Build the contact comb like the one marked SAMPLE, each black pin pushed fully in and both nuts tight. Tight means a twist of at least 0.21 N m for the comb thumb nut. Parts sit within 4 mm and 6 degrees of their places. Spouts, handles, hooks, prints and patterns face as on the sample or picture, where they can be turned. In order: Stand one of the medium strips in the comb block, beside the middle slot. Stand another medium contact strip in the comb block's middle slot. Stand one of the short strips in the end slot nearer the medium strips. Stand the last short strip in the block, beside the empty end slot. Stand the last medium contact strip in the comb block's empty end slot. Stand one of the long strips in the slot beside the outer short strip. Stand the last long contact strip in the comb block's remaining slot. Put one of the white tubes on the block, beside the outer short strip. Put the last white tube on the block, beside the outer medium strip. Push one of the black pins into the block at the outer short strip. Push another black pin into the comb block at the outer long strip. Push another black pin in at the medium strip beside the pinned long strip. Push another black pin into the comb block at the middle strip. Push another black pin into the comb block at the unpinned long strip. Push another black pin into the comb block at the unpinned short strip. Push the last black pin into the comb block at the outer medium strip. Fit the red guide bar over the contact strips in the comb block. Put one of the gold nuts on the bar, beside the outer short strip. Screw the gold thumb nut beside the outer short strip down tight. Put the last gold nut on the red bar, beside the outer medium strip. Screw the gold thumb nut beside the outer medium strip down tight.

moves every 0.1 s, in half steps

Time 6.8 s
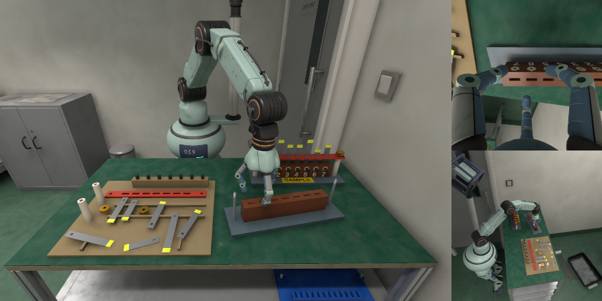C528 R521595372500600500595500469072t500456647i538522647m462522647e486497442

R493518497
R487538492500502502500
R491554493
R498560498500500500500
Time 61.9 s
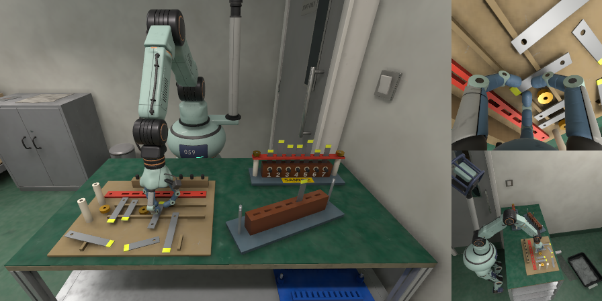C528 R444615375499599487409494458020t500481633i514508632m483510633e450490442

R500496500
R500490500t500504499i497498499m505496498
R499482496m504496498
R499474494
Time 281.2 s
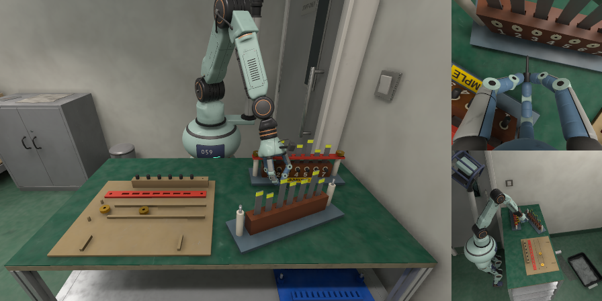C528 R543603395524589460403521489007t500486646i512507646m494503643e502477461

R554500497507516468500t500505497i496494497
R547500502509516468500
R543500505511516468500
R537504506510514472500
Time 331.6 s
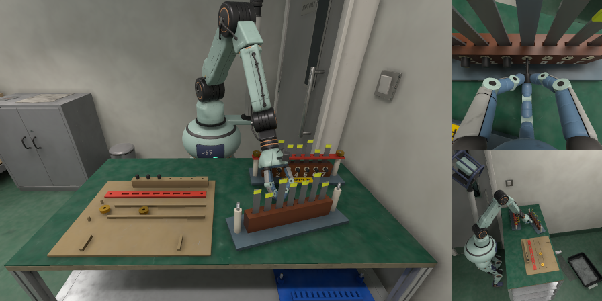C528 R540607380516580442406529515006t500488646i511508646m494504643e506483454

R501498494m507496496
R503498491i492489494
R502500489
R504500487
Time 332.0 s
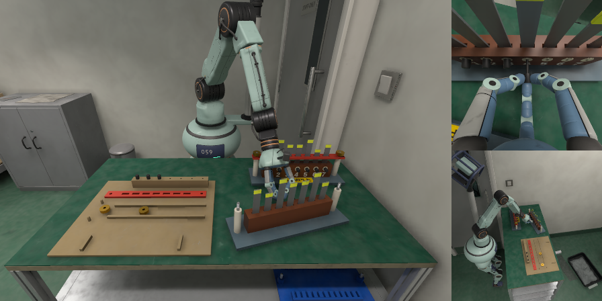C528 R540607380516580443406529515006t500488646i511508646m494504643e506483454

R504500485
R503500483
R503500481
R505498481
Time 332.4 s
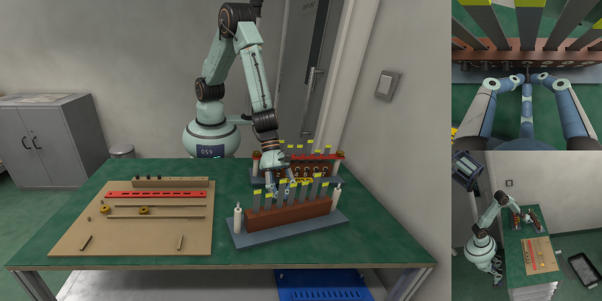C528 R540607378516580443406529515006t500488645i511508646m494504643e506484453

R505498481
R505500481
R505500479
R505500479
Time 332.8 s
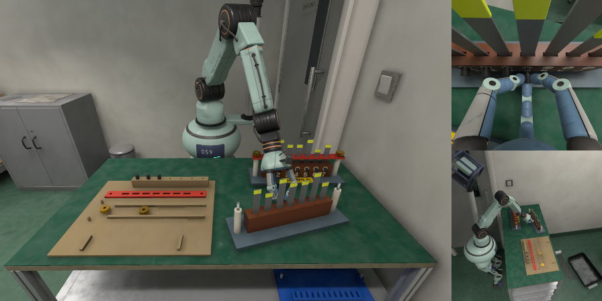C528 R541607376516580443406529515006t500488645i511508646m494504643e506485453

R503500481i493489495m508497496
R503500481
R505500481
R503500481
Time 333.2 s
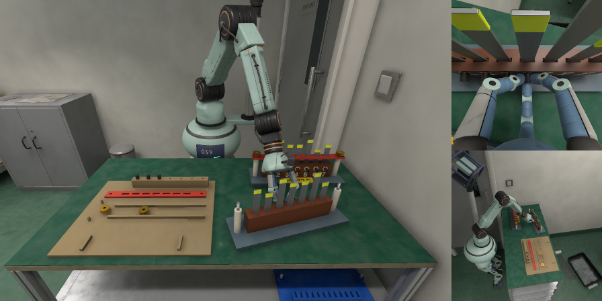C528 R542607374516580443406530515006t500488645i511508646m494504643e506485452

R504500485
R502500486
hold
R502500488498502500500
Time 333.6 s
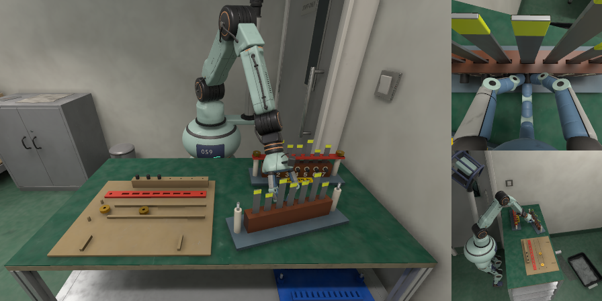C528 R542607373516580443406530515006t500488645i511508646m494504643e506486452

R501500492
hold
hold
R499500496
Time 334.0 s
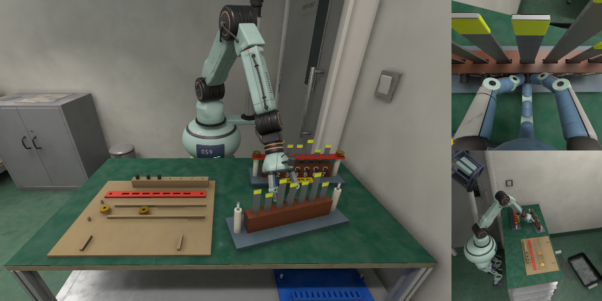C528 R542607373516580442406529516006t500488645i511508646m494504643e507486452

R498500500t500505497i494493496m507497496
Rt500502499i498497499m502499499
Rt500499500i500501500m498501500
Rt500498500i502502500m496502501
Rt500496500i504503500m495503501
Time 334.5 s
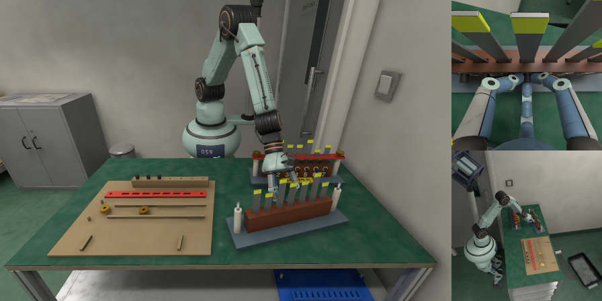C528 R542607374516580442406530515008t500486646i512509646m493504643e507485452

hold
R500500500i502501500
R500500500t500497501m499501500
R500498500
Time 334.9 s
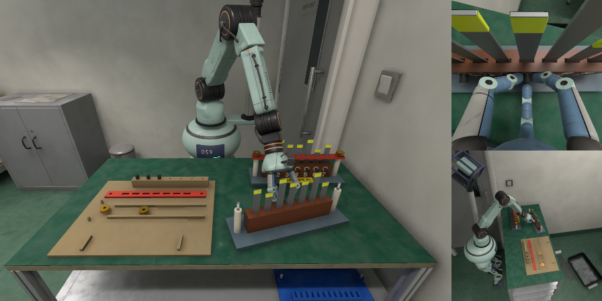C528 R541607374516580442406530516016t500484645i515511646m489507644e507485452

R499492504t500497501
R496484511
R484476515506498497500m499501500
R472474517511498492500i501499500m497502501
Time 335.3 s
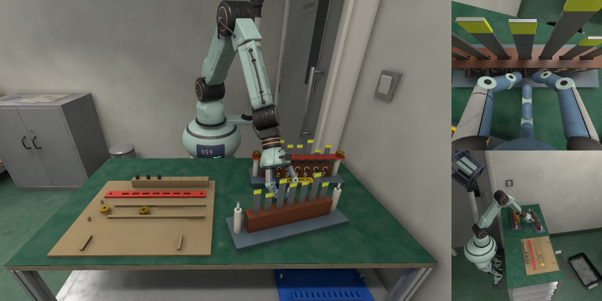C528 R539602376517581444406531515018t500481646i515511646m488507644e504482455

R466484514513500492500t500499500i502499500m495502502
R467494510513500494500
R469500509513498496500
R464504512514498498500m498501501
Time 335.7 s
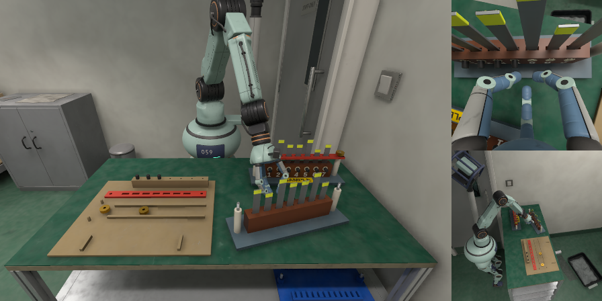C528 R532601379521586453407533518022t500481646i517510646m484509646e498479456

R462502512513500496500
R460498513515500495500
R456498513518500497500
R452500514520500499500
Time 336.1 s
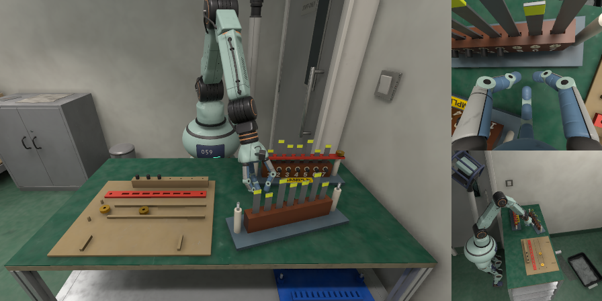C528 R524601382523589462408533521023t500481646i517510646m483510646e492477457

R446498515522500500500
R430496520529502503500
R416494522533504505500
R410492521536504508500
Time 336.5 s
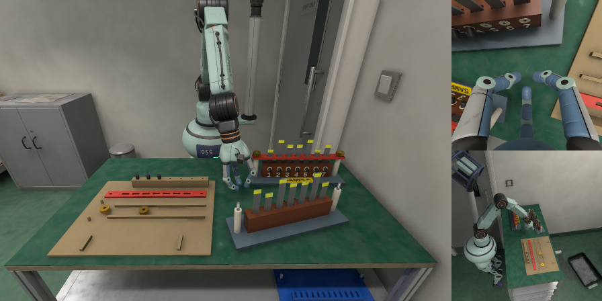C528 R506600387521597484408525530023t500481646i517510646m483510646e485476456

R416492520536502508500
R420492519536502508500
R418492520536504510500
R418492520536504510500
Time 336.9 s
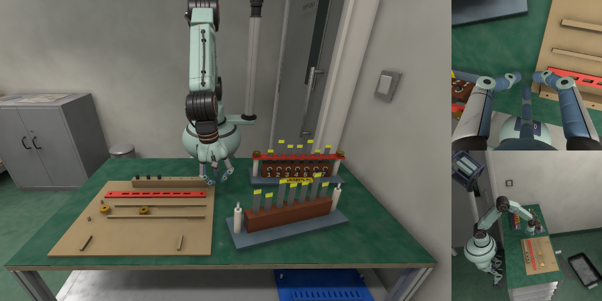C528 R488598393514599510408509537023t500481646i517510646m483510646e479479452

R418492520536502510500
R418492518536502510500
R418494518536502510500
R414494520536502510500
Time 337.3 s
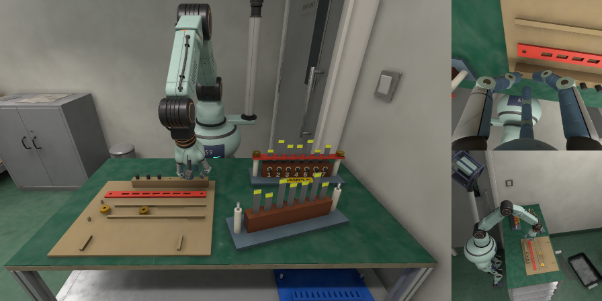C528 R469596398507593536408492539023t500481646i517510646m483510646e472485445

R416494520536502508500
R416496520536504508500
R416498520534504509500
R416498520536502510500
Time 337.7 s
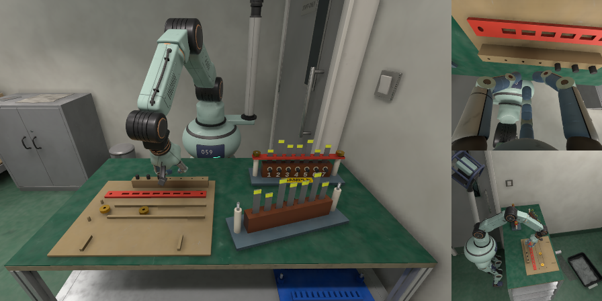C528 R450594403504581559410476538023t500481646i517510646m483510646e464495438

R422498519536502510500
R432500517534502509500
R444508517528500508500
R460524513521500507500
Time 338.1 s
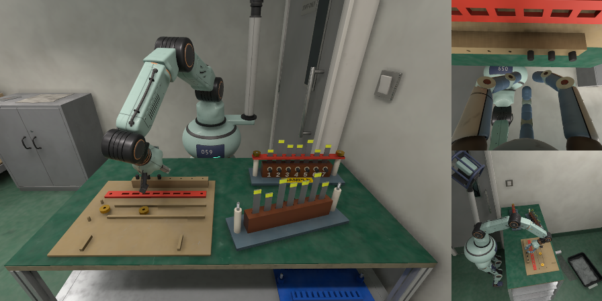C528 R437594407501567575412464533023t500481646i517510646m483510646e457508432

R477526508515500504500
R492514503
R498504500
hold
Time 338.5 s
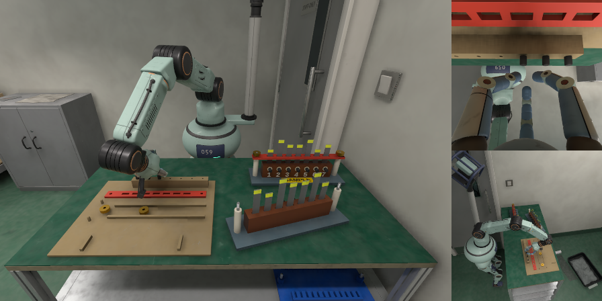C528 R434597408500562579413461530023t500481646i517510646m483510646e455514429

hold
R506510501500500502500
R512518500
R510524498
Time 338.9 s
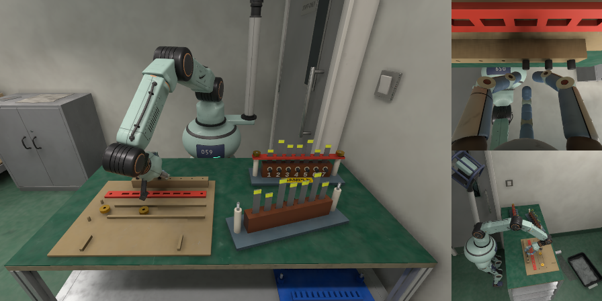C528 R435599408499561579413460530023t500481646i517510646m483510646e456515429

R504528499
R500522500
R498514500
R500508500
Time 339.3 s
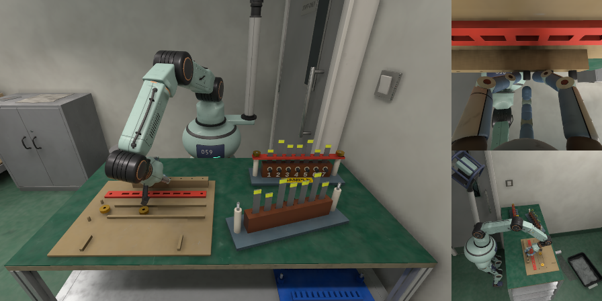C528 R436604408499561579413460530023t500481646i517510646m483510646e456518427

R500504500
hold
Rt500504500i496498500m504498500
hold
Ri496498500m504498500
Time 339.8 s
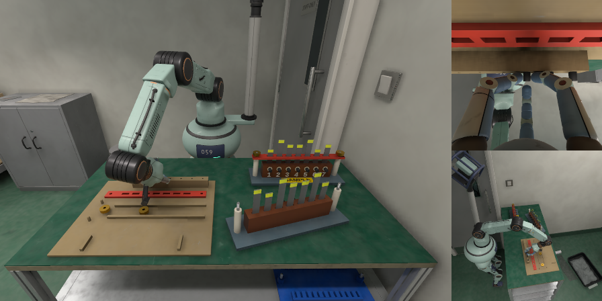C528 R436604408499561579413460530016t500484646i514508646m486508647e455518427

Rt500500501i499500500m501500500
Rt500503499i495497498m505497498
Rt500505498i493496497m507496497
R500496500m507496497
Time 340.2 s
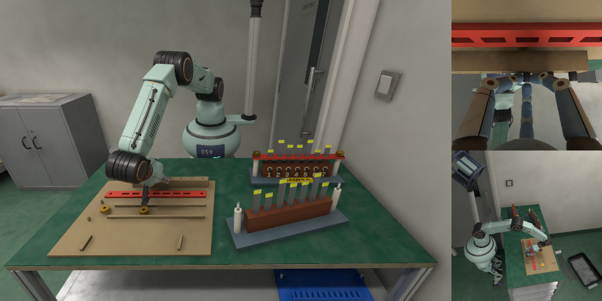C528 R436604408499562579413460530010t500486646i511508646m491505645e455518427

R500488500t500505498i495496497
R500480500
R500474500i495495497
R500466500
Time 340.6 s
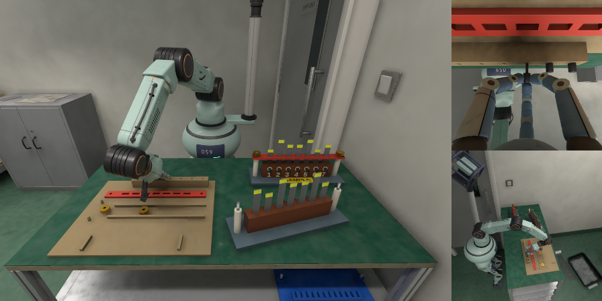C528 R436601408499562579413460530008t500486646i511508646m493504644e456515428

R500458500
R500466500
hold
R500498500
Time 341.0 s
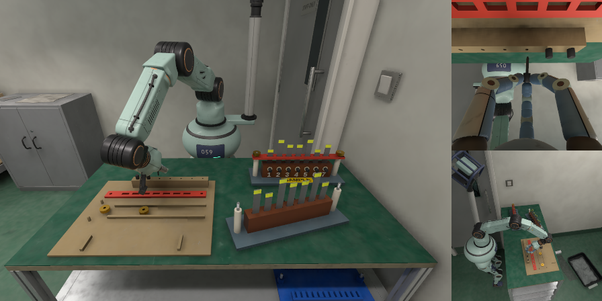C528 R436594408499562579413460530008t500486646i511508646m493504644e456511430

hold
Ri496494497
R506496499496500499500
R515488495489500498500
R531486493481498497500
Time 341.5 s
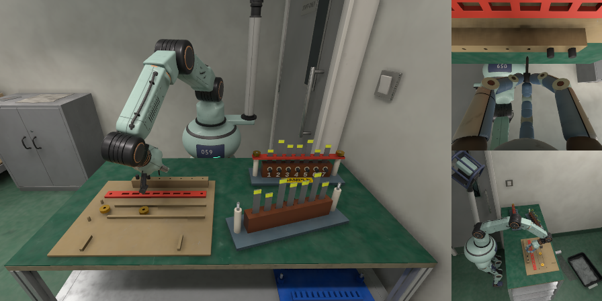C528 R437593407500564577413462532008t500486646i511507646m493504644e457509431

R547492488473496496500
R558498484469496495500
R566502485466496493500
R572504484464496492500
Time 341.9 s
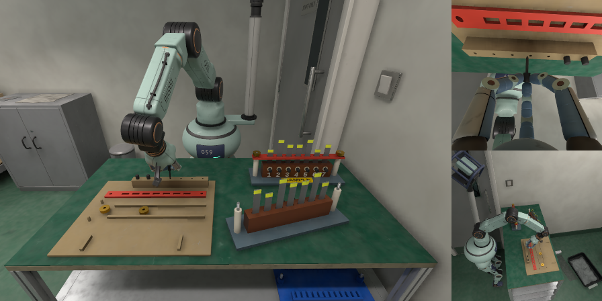C528 R449593404500580560411473536008t500486646i511507646m493504644e464496437

R574506484464496494500
R576508483464496494500
R577508485464496492500
R575508486464498492500
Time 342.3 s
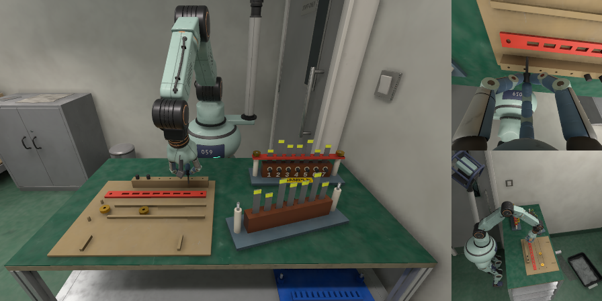C528 R466595400503593537408487538008t500486646i511507646m493504644e471485445

R573508486464498494500
R575508486464496494500
R573508486466496493500
R572510484466496491500i496494497
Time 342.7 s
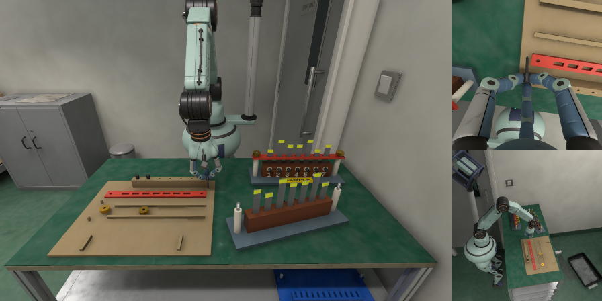C528 R481597396506599515407500537008t500486646i511507646m493504644e478478453

R572510484464496492500
R575510486464496494500
R577508485464494494500
R576510483464494494500
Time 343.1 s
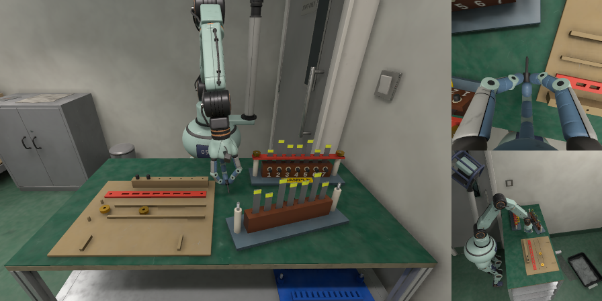C528 R499600392511598486406515531008t500486646i511507646m493504644e484475458

R578510483464496492500
R578510483464496494500
R576510481465496498500
R572510484465498498500
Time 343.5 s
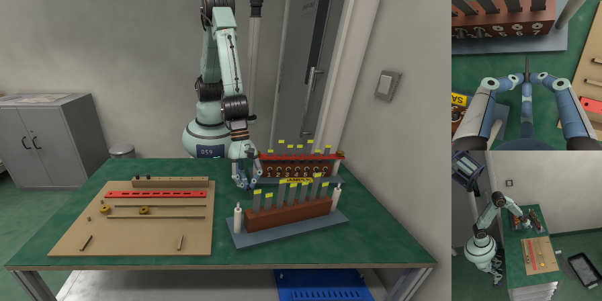C528 R516602387516591461406526523008t500486646i511507646m493504644e491475459

R566510485465498500500
R557512487472498501500
R541520491478498500500
R523522494486498498500
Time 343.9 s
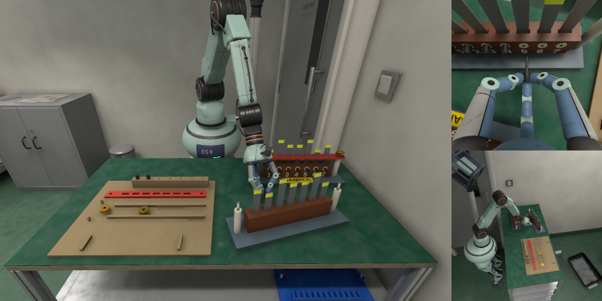C528 R528605384516580443406530515008t500486646i511507646m493504644e499479456

hold
R502502500
hold
hold
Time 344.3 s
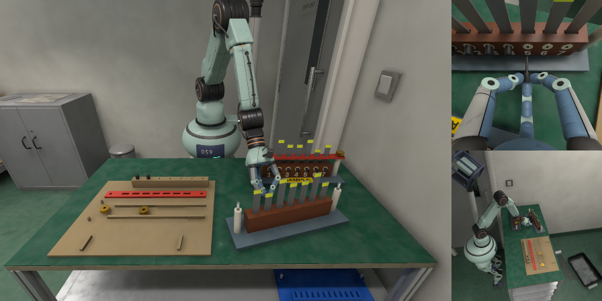C528 R530607383517579441406531514008t500486646i511507646m493504644e501480455

R502500486504498501500
R502500473507496503500
R502500477
R502500488
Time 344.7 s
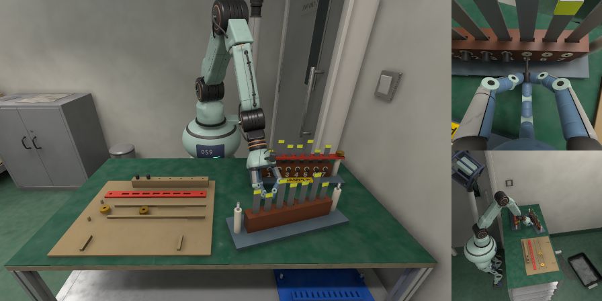C528 R530607379517581444405529513008t500486646i511507646m493504644e500481454

R503500493
R503500493
R503500493
R501500494
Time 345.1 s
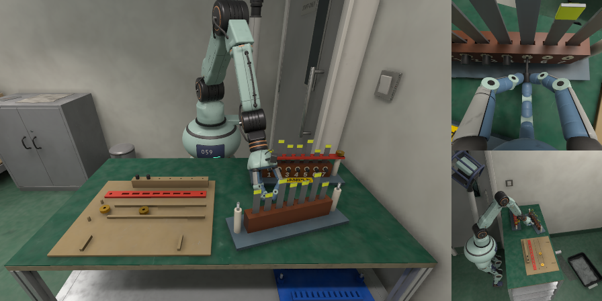C528 R531607378517581444405530513008t500486646i511507646m493504644e500482453

R501500494
R501500492
R501500494
hold
hold
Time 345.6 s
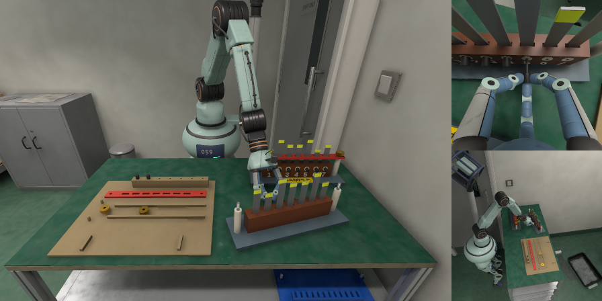C528 R531607378517581444405529513008t500486646i511507646m493504644e500482453

Rt500507497i494491496m504496497
R501498496t500509496i492490495m506495496
hold
Ri493490494m506496496
R503500493
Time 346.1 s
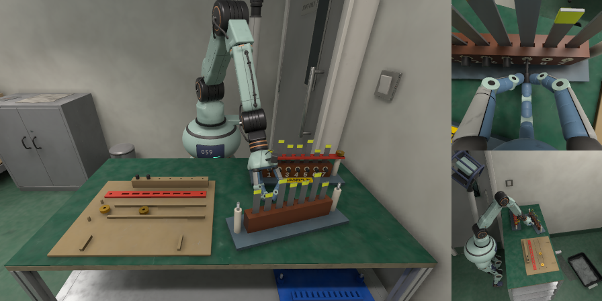C528 R531607378517581444405529513006t500487646i510507646m493504643e500482453

R502500489
R504500487
R503500483
R503500483
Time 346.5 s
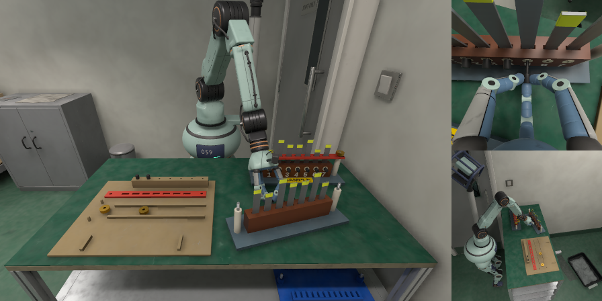C528 R531607377517581444405529513006t500487646i510508645m493504643e500483452

R503500481
R505500481
R505500481i494488495
R505500481
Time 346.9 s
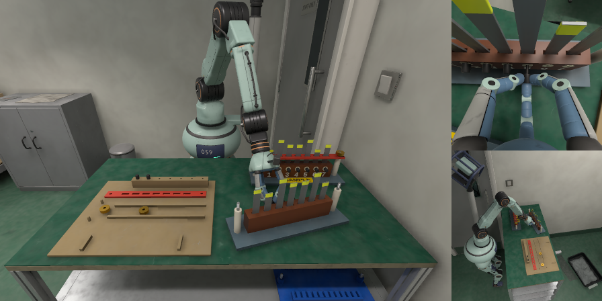C528 R532607375517581444405529513006t500487646i510508645m493504643e501483452

R503500481
R503500481
R505500481
R505500479
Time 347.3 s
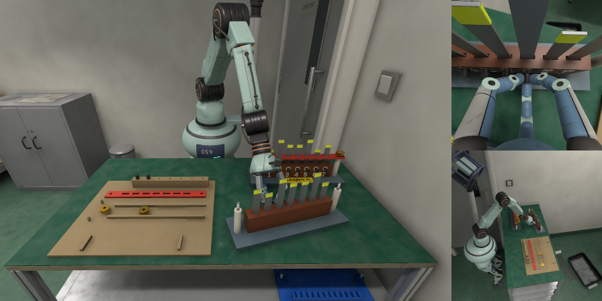C528 R532607373517581444405529513006t500487646i510508645m493504643e501484451

R505500479
R503500481
Rm506497497
R502500488
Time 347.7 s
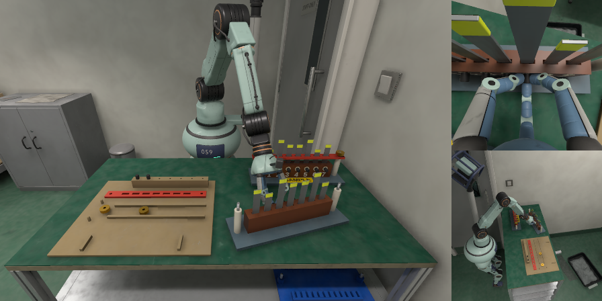C528 R533607371517581444405530513006t500487646i510508645m493504643e501485450

R502500488
R502500489
R501500494
hold
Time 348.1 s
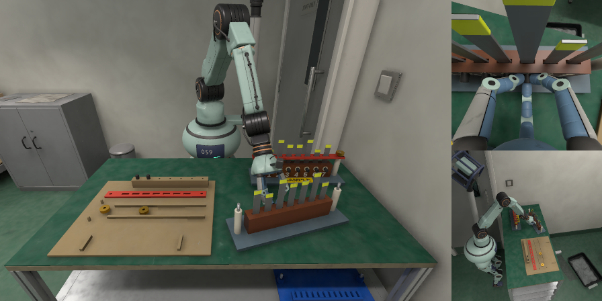C528 R533607371517581444405530513006t500487646i510508646m493504643e501485450

hold
hold
hold
hold
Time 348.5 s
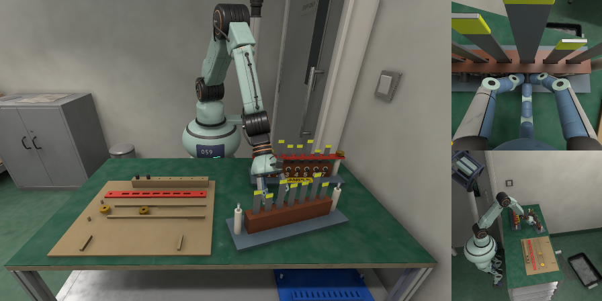C528 R533607371517581444405530513006t500487646i510508646m493504643e501485450

hold
hold
R500500498
R498500500t500506498i495491496m505498498
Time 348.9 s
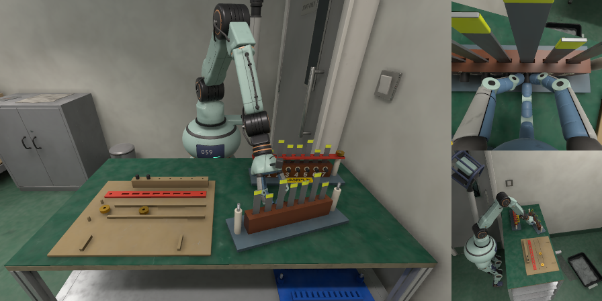C528 R533607371517581444405530513006t500487646i511507646m494504643e501485450

R498500500t500502499i498497499m501499499
R500500500t500499500i500501500m498501501
Rt500497499i502502499m496502500
Rt500496499i504502499m496503500
hold
